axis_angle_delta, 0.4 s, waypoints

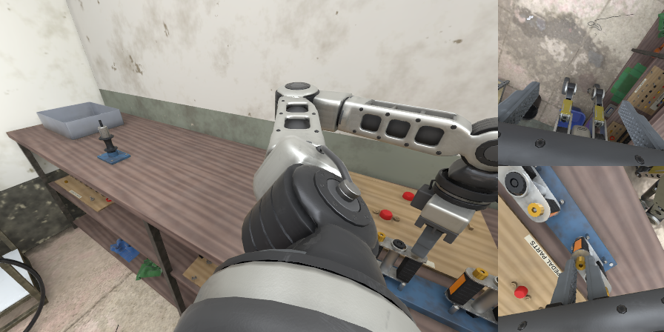R -183 -403 135, 0 0 -100, 61 79 0, 14. L 452 109 357, 0 0 -100, 0 -100 0, 110. Base. Head -74 32. Camera 64 -87 457, 23 -82 -52, -96 -27 0

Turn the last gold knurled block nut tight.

right position: 0.0 0.1 0.0; rotation: 0.00 0.00 -1.00 50.6; gripper: 0.8
left position: 0.0 0.0 0.0
base: 0.0 0.0 0.0
head: 0.1 0.0
